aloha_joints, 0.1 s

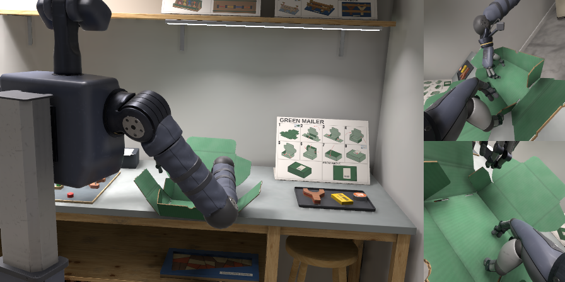R joints 21 31 -27 94 45 -62 -13, 548 -186 867, 1 1 -100, 80 61 1, 57, tips 15 14 123, 24 86 125, 6 87 125, -10 41 64, -21 39 58. L joints 63 25 -70 80 85 -61 -43, 567 17 974, 10 0 -99, -6 100 -1, 35, tips 15 -22 124, 24 -72 125, 6 -72 125, -10 -40 66, -22 -39 59. Torso joints 788. Base. Camera -881 -865 1504, 88 42 -23, 44 -90 3
[1.105, 0.436, -1.216, 1.405, 1.479, -1.068, -0.748, 0.37, 0.015, -0.022, 0.124, 0.024, -0.072, 0.125, 0.006, -0.072, 0.125, -0.010, -0.040, 0.066, -0.022, -0.039, 0.059, 0.371, 0.540, -0.478, 1.640, 0.784, -1.084, -0.226, 0.60, 0.015, 0.014, 0.123, 0.024, 0.086, 0.125, 0.006, 0.087, 0.125, -0.010, 0.041, 0.064, -0.021, 0.039, 0.058, 0.788, 0.000, 0.000, 0.000]

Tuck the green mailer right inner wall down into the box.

[1.092, 0.419, -1.222, 1.367, 1.470, -1.054, -0.775, 0.36, 0.015, -0.024, 0.124, 0.024, -0.070, 0.125, 0.006, -0.071, 0.125, -0.010, -0.040, 0.066, -0.021, -0.039, 0.059, 0.353, 0.537, -0.482, 1.608, 0.790, -1.056, -0.249, 0.66, 0.015, 0.007, 0.125, 0.024, 0.085, 0.126, 0.006, 0.086, 0.125, -0.010, 0.040, 0.064, -0.021, 0.039, 0.058, 0.787, 0.000, 0.000, 0.000]
